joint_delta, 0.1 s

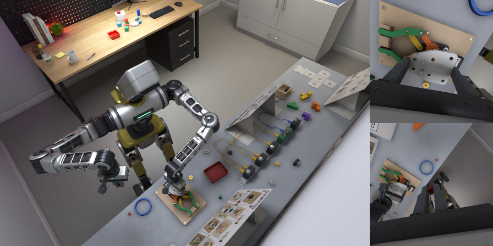R joints 128 59 -103 111 -65 102 83, 372 -259 348, 0 0 -100, -52 -85 0, 12. L joints 89 8 -104 87 90 -76 4, 420 -25 98, 0 0 -100, -97 -26 0, 87. Torso joints 432. Base. Camera 918 -231 1303, -54 31 -78, 55 83 -5

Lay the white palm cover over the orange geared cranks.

R500500500500500500500488 L477495490485481517454490 B500500500
